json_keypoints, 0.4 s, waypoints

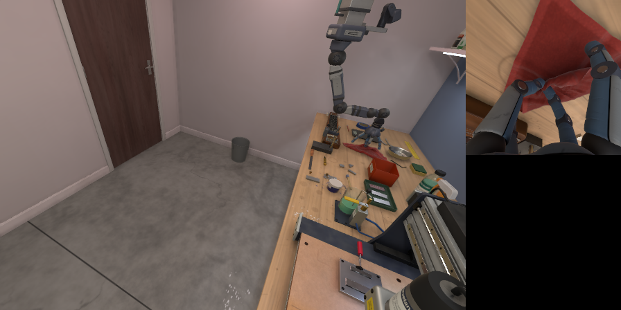R 360 -185 850, 0 0 -100, -42 -91 1, 2, tips 0 -8 147, 89 0 145, 0 10 147, -90 0 145. Base. Camera -706 -1451 1503, 5 83 -56, 100 1 10
{"arm": {"points": [360.2, -184.4, 970.0, 364.3, -174.9, 850.0, 355.2, -194.9, 850.1], "thumb": [0.0, -7.5, 147.5], "index": [89.2, 0.0, 144.8], "middle": [-0.4, 10.4, 147.2], "ring": [-89.8, 0.0, 145.1]}, "base": [0.0, 0.0, 0.000]}

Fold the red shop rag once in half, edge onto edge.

{"arm": {"points": [330.4, -139.2, 967.4, 328.8, -129.3, 847.4, 331.8, -149.1, 847.4], "thumb": [0.0, 2.9, 142.0], "index": [89.3, 0.0, 144.7], "middle": [-0.3, -3.6, 139.9], "ring": [-89.9, 0.0, 145.1]}, "base": [0.0, 0.2, 0.000]}
